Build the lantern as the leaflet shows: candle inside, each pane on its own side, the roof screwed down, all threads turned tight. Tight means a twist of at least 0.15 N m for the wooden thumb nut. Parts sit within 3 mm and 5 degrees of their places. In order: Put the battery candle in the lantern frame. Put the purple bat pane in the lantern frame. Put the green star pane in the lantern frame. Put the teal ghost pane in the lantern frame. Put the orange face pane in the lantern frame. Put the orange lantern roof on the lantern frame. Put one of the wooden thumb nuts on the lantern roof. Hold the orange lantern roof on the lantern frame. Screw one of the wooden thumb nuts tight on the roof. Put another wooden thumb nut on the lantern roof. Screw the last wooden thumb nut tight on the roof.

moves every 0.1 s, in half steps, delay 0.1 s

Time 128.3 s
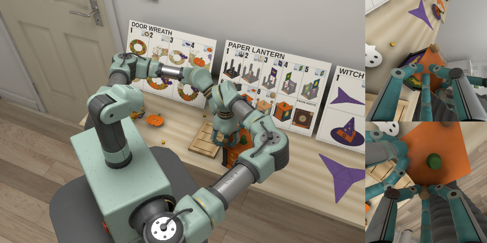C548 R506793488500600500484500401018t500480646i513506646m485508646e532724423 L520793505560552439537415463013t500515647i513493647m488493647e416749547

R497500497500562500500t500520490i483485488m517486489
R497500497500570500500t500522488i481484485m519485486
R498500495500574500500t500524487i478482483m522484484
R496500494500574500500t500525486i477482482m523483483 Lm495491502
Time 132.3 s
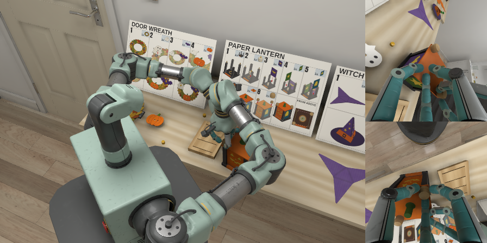C548 R505792489500600500466500594029t500474646i517509646m479510646e530740423 L520793505560552439537415463013t500515647i513493647m487493647e416749547

R499498497500364500500t500499501i506504501
R499498497500358500500m499502501
R499498497499356502500
R502498496499356502500i501501500
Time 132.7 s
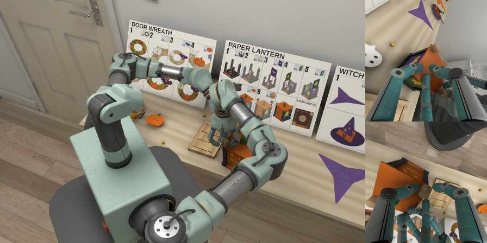C548 R505792489500600500411500546037t500473647i522513647m476513647e531734423 L520793505560552439537415463013t500515647i513493647m487493647e416749547

R502496496500356500500e501472503
R500498496500356500500
R500498496500356500500
R500498496500356500500
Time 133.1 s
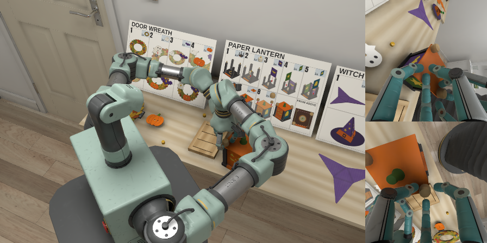C548 R505792488500600500404500470038t500473647i523513647m476513647e531729423 L520793505560552439537415463013t500515647i513493647m487493647e416749547

R501496498500356500500
R501496498499356502500
R501496498499356502500
R502498496500356500500
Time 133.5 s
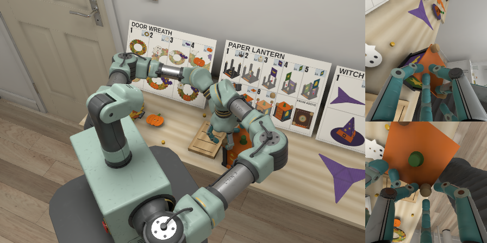C548 R505792488500600500453500412038t500473647i523513647m476513647e531724424 L520793505560552439537415463013t500515647i513493647m487493647e416749547

R502498496500356500500
R499498497500356500500
R501498498500356500500e493482506
R501498498499356502500
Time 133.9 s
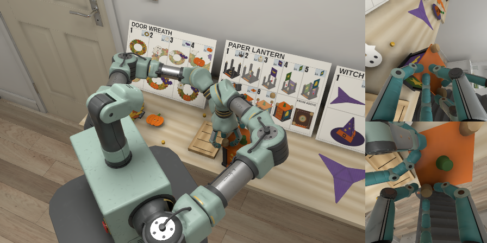C548 R505792488501600500529500404038t500473647i523513647m476513647e530719424 L520793505560552439537415463013t500515647i513493647m487493647e416749547

R501498498500356500500
R501496498500356500500
R501498498500354500500 Li505492503
R501498498500354500500
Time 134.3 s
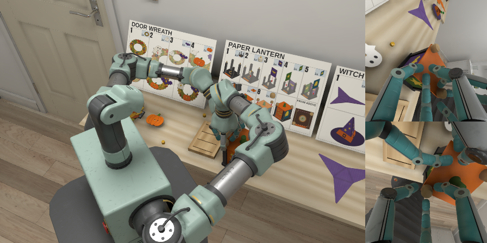C548 R505792488501600500588499452038t500473647i523513647m476513647e530716424 L520793505560552439537415463013t500515647i513493647m487493647e416749547

R500498500499354502500
R500498500499356502500
R500498500500356500500
R499498497500356500500
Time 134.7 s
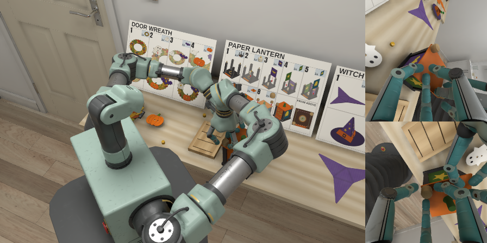C548 R505792489500600500596500528038t500473647i523513647m476513647e529713425 L520793505560552439537415463013t500515647i513493647m487493647e416749547

R499498497500356500500e496496505
R499498497500356500500
R499498497500362500500
R499498497500398500500
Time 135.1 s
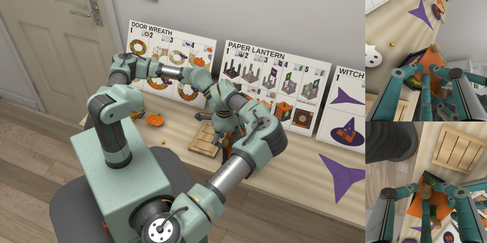C548 R505792489500600500549500587038t500473647i523513647m476513647e528712425 L520793505560552439537415463013t500515647i513493647m487493647e416749547

hold
hold
R500498500500492500500
hold
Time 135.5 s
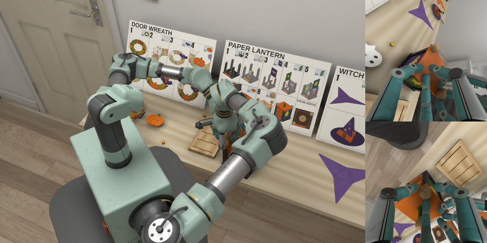C548 R505792489500600500525500597038t500473647i523513647m476513647e528711425 L520793505560552439537415463013t500515647i513493647m487493647e416749547

Lm497490503
R499498497
Rt500504500i496498500m504498500
R499500497t500505500m505497500
R499502497t500505500i496497500m505497500
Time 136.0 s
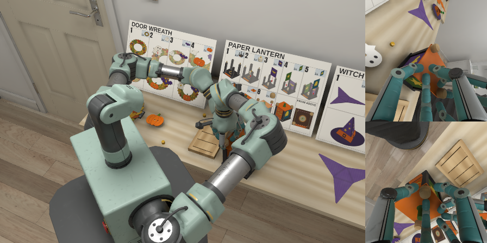C548 R505792489500600500525500597034t500476647i522513647m478513647e528711425 L520793505560552439537415463013t500515647i513493647m488493647e416749547

Rt500505500i496497500m505497500 Li504492502
Rt500504500i496497500m504498500
Rt500507497i491495496m510494495
Rt500514493i483491490m519489489
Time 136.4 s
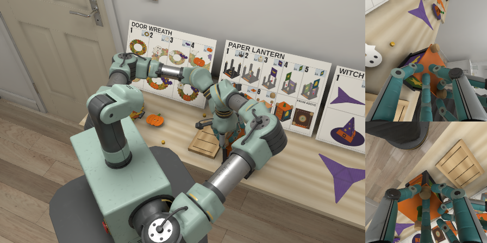C548 R505792489500600500525500597025t500480647i518510647m482510647e528712425 L520793505560552439537415463013t500515647i513493647m488493647e416749547

Rt500512494i486493492m517490490
R499498497500508500500t500512494i487493492m517490490
R499498497500544500500t500513494i486493492m518489489
R501498498500586500500 Lm496490502
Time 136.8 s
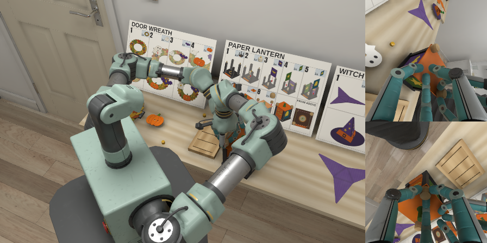C548 R505793489501600500527500596019t500482646i514507645m484510646e528712426 L520793505560552439537415463013t500515647i513493647m488493647e416749547

R501498498502620501500t500513493m518488489
R499498497502636501500i485493491m517487489
R500498496502642501500
R500498496500644500500t500516492i481491488m521484486e505520498 Li504492503
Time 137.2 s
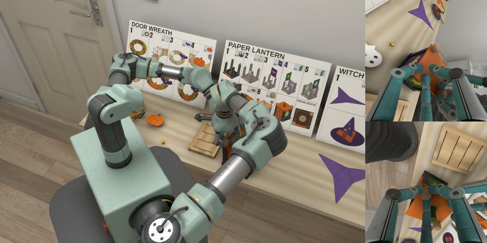C548 R505793489500600500571500571019t500483645i514507645m484511646e528713425 L520793505560552439537415463013t500515647i513493646m487493646e416749547

R500498496500644500500t500519490i477489485m525482482
R498498495500644500500t500521488i473488482m527480479 Lm497491503
R498498495500644500500
R498498495500644500500i474489482m526480480
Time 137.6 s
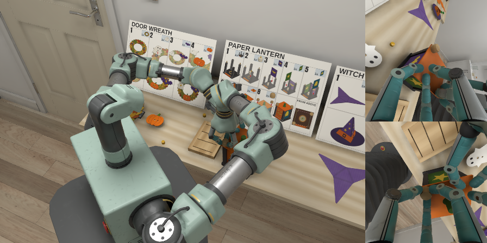C548 R505793489500600500600500501018t500484645i515507645m485511646e529715425 L520793505560552439537415463013t500515647i512493646m487493646e416749547

R498498495500644500500t500520489m525480480
R496498494500646500500e505530498
R496498494500646500500
R494498493500646500500
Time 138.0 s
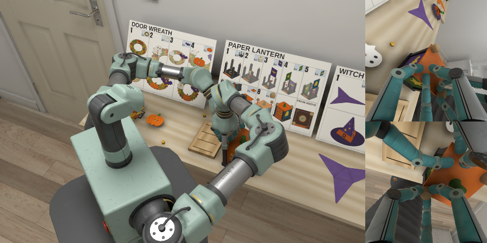C548 R506793489500600500572500430018t500484645i515507644m486511645e530718424 L520793505560552439537415463013t500515647i512493647m487493647e416749547

R494498493500644500500t500520488i472490481m525478480
R493498495500644500500
R493498495500644500500
R493498497500644500500 Lm498491502
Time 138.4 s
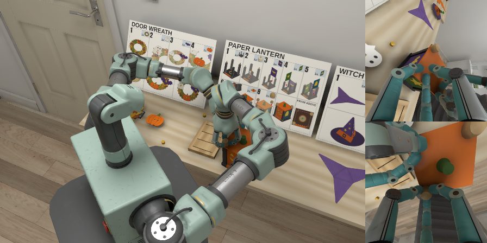C548 R506793488500600500501500400018t500483645i515506644m486510645e531722424 L520793505560552439537415463013t500515647i512493647m487493647e416749547

R493498497500644500500t500522487i470490480m526478478
R493498497500644500500t500523486
R494498498500644500500i470490479m527478477e497538503
R494498498500644500500
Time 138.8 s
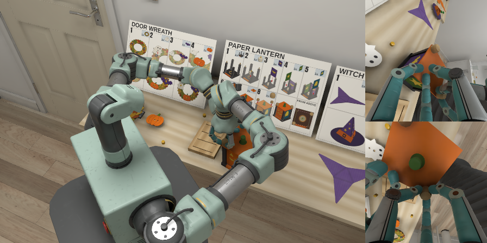C548 R505793488500600500431500428018t500483645i514506644m485510645e531726423 L520793505559552439537415463013t500515647i513493647m487493647e416749547

R496498498500646500500
R496498498500646500500
R498498499500646500500t500524486m528478476
R498498499500644500500
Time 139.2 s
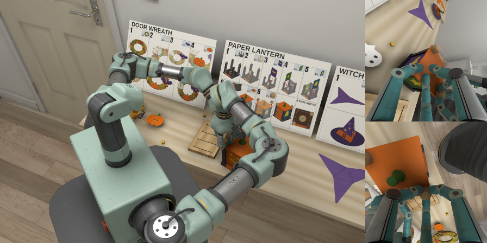C548 R505793488500600500400500498018t500483645i513507644m484509645e531732423 L520793505560552439537415463013t500515647i513493647m487492647e416748547

R500498500500644500500
R500498500500644500500
R501498498500644500500
R503498499500638500500
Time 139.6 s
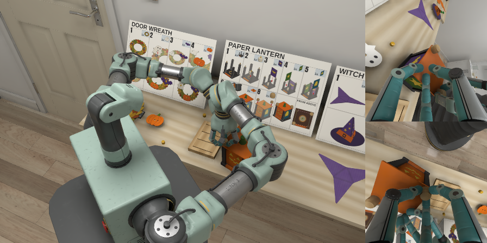C548 R505793489500600500434500575018t500483645i513507644m484509645e530738423 L520793505560552439537415463013t500515647i513493647m488493646e416748547

R503498499500602500500
R503498499500560500500
hold
hold
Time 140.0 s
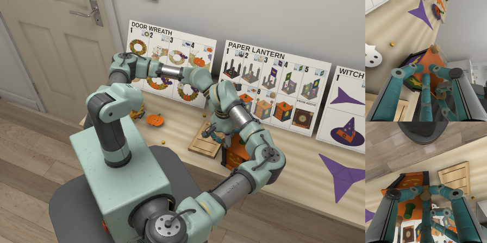C548 R505793489500600500480500598018t500483645i513507644m484509645e529741423 L520793505560552439537415463013t500515647i513493647m488493646e416748547

Ri470489479m529477476
hold
Rt500518490i477490485m524483483 Li503492502
R502496496t500506497i491497496m508493496
R502494496t500499500i501500500m499500500 Lm497492503
R503492497t500498500i501501500m498501500
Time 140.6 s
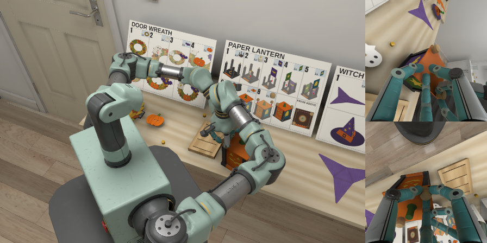C548 R505793489500600500484500599020t500482645i514507645m484510646e529741423 L520793505560552439537415463013t500515647i513493647m487493647e416748547

R503490497500492500500t500497500i502502500m498501500
R501492498500456500500t500497500i502502500m497501500e502492501
R499494497500414500500t500495500i505504500m496502500
R497498497500380500500t500495501i506504501m496502501
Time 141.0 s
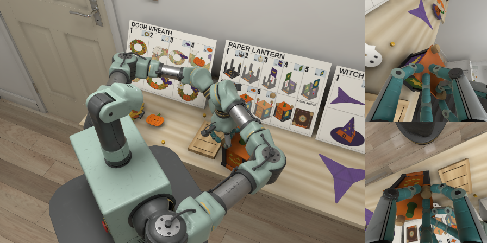C548 R505792489500600500479500598026t500479645i518510645m481511646e530740423 L520793505560552439537415463013t500515647i512493647m487493647e416748547

R499496497500364500500t500496501i505503501 Lm498491502
R499496497500358500500i502502501
R500498496499356502500m499500500
R500498496499356502500
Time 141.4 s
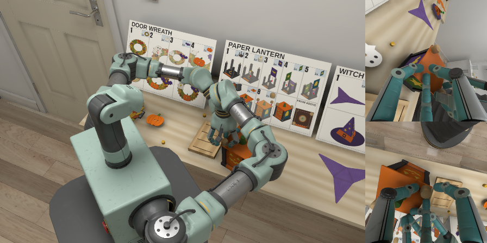C548 R505792489501600500416500555037t500474646i523513646m478513647e531734423 L520793505560552439537415463013t500515647i512493647m487493647e416749547

R500498496499356502500
R499498497500356500500
R499498497500356500500t500499500e499472502
R499498497500356500500
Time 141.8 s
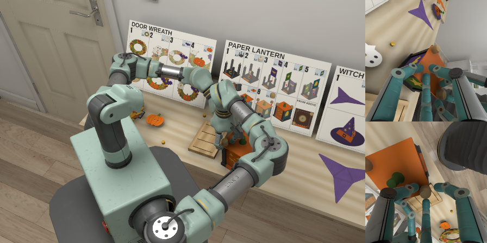C548 R505792488500600500402500480037t500474646i523514646m477513647e531728423 L520793505560552439537415463013t500515647i512493647m487493647e416749547

R500498496500356500500
R502496496500356500500
R502496496500356500500
R502498496499356502500 Li504492502
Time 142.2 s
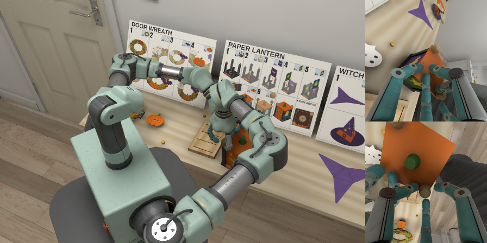C548 R505792488500600500437500423038t500473646i523514646m477513647e531725423 L520793505560552439537415463013t500515647i512493647m487493647e416749547

R501498498499356502500 Lm498491501
R501498498500356500500
R501498498500354500500
R501498498500354500500
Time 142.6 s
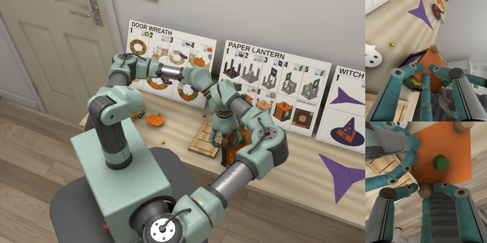C548 R505792488500600500519500402038t500473646i523514646m477513647e530719424 L520793505560552439537415463013t500515647i512493646m487493646e416749547

R501498498500354500500e496490505 Lm499491502
R501496498500356500500
R501498498500356500500 Li504492503
R501498498500356500500
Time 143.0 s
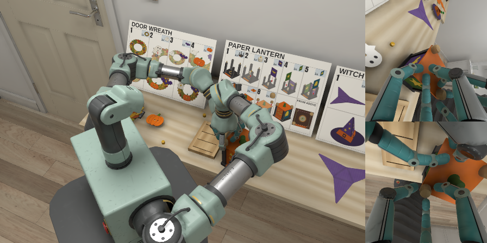C548 R505792488501600500583499444038t500473646i523514646m477513647e530717424 L520793505560552439537415463013t500515647i513492646m487492646e416749547

R498498499499356502500 Li504493503
R500498500500356500500
R500498500500356500500
R501498498500356500500 Lm499491502
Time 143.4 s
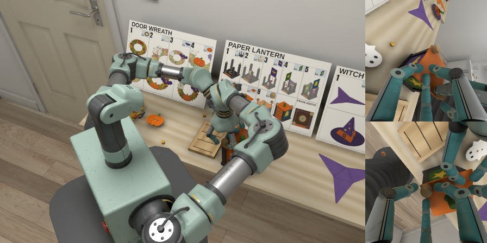C548 R505792489501600500598499519038t500473646i523514646m477513647e529714425 L520793505560552439537415463013t500515647i512492646m487493646e416749547

R499498497500356500500 Li504493503
R499498497500356500500
R498498499500362500500
R499498497500398500500
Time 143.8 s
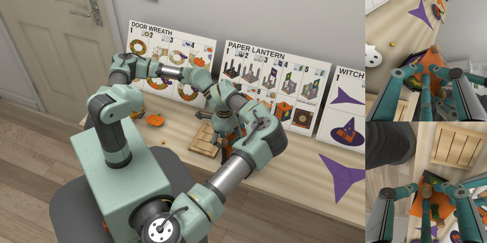C548 R505792489501600501565499576038t500473646i523514646m477513647e528712425 L520793505560552439537415463013t500515647i512493647m487493647e416749547

hold
hold
R499498497500492500500
Lm500491502
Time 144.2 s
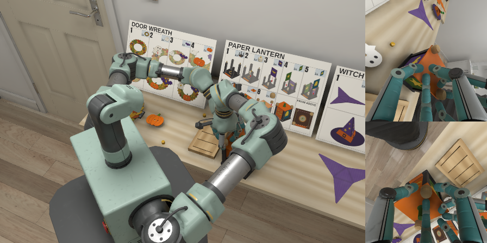C548 R505792489500600501526499597038t500473646i523514646m477513647e528711425 L520793505560552439537415463013t500515647i512493647m487493647e416749547

hold
hold
R501500498t500503500i497498500m504498500
R501502498t500510500i496497500
Rt500504500i496497500m504498500 Lm499492502
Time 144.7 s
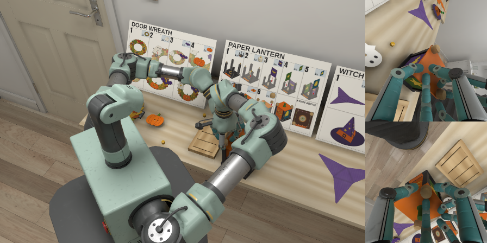C548 R505792489500600501525499597036t500474646i523513647m478513647e528711425 L520793505560552439537415463013t500515647i513493647m487493647e416749547

Rt500504500i496497500m504497500
Rt500503500i496498500m504498500
Rt500504499i496498498m504498498 Li504493503
Rt500513494i484491491m516491491
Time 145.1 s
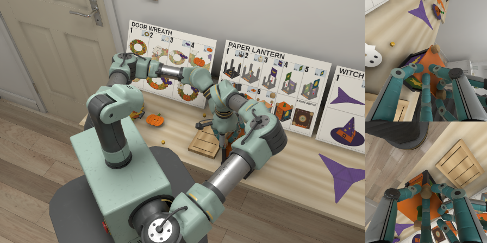C548 R505793489500600501525499597024t500480646i518510647m483510647e528711425 L520793505560552439537415463013t500515647i513493647m488493647e416749547

R499498497500508500500t500521488i474485482m526485482
R499498497500544500500t500523487i472484480m528484480
R500496496500586500500i473484481e501512503
R500498496500618500500i473484480m527483480
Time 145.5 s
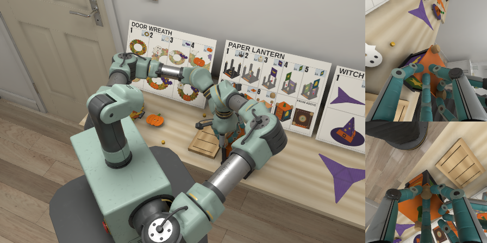C548 R505793489500600500530499595019t500483645i515509645m485509645e528711426 L520793505560552439537415463013t500515647i513493647m487493647e416749547

R500498496500636500500 Li504493502m500491501
R502498496500642500500i473484481m526483481
R502498496500644500500
R502498496502644501500e504520500
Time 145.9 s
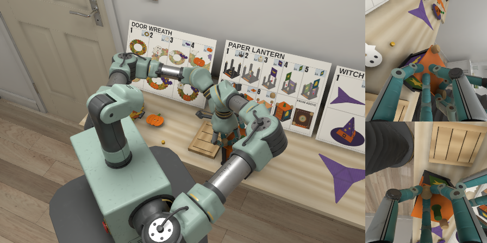C548 R505793489501600500588500548018t500483645i516508645m486509645e529714425 L520793505560552439537415463013t500515647i513493647m487493647e416749547

R500498496502644501500
R500498496500644500500t500521488i473486481m525484482
R502498496500646500500e504524500
R502498496500646500500
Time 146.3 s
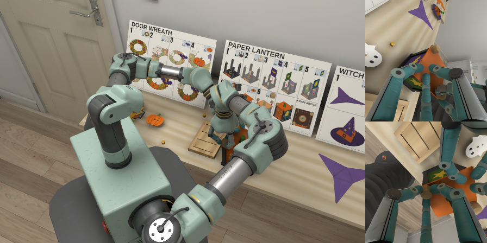C548 R505793489500600500598500482018t500483645i516508645m486509645e529716425 L520793505560552439537415463013t500515647i513493647m488493647e416749547

R500498496501646498500
R500498496501644498500
R500498496501644498500
R500498496500644500500
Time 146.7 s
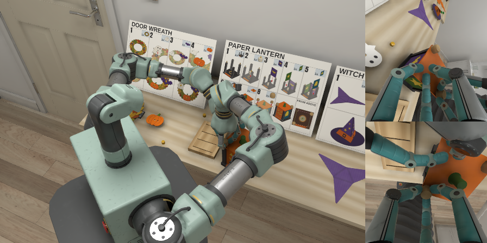C548 R505793489500600500548500413018t500483645i516508645m486509645e530720424 L520793505560552439537415463013t500515647i513493647m487493647e416749547

R500498496500646500500e502530501
R500498496500646500500
R500498496500646500500t500522487i472486481m525483481 Lm499490501
R500498496500644500500
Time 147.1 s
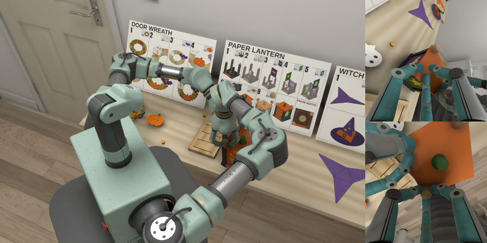C548 R505793489500600500482500402018t500483645i515508645m486509645e531723424 L520793505560552439537415463013t500515647i513493647m487493647e416749547

R498498495500644500500 Li504492502
R498498495500644500500e500536500
R497498497500644500500
R497498497500646500500t500523487i474485482m527484481 Li504492503
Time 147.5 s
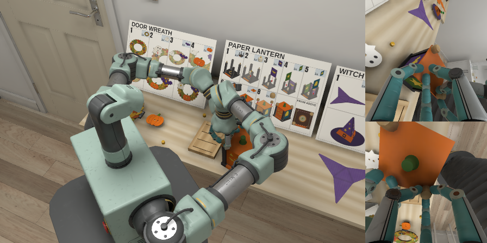C548 R505793489500600501413500451018t500483645i514509645m485508645e532729423 L520793505560552439537415463013t500515647i512493646m487493646e416749547

R497498497500646500500 Lm500490502
R499498497500644500500
R499498497500644500500
R499498497499644502500e489542506
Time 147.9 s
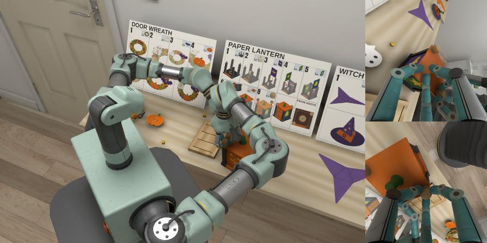C548 R505793489500600501404500527018t500483645i514509645m485508645e531734423 L520793505560552439537415463013t500515647i513493646m487493646e416750547

R499498497499644502500t500522487i475484482m526484481
R499498497500644500500
R499498497500638500500
R497498497500602500500 Li504493503m500491502
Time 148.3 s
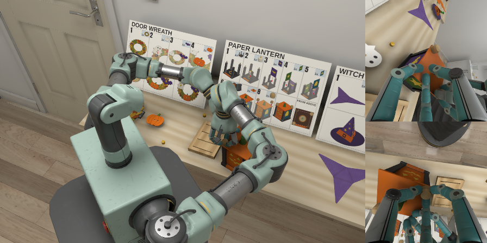C548 R505793489500600501442500581018t500483645i515509645m485508645e531739423 L520793505560552439537415463013t500515647i513492647m487492646e416749547

R499498497500560500500
hold
hold
hold
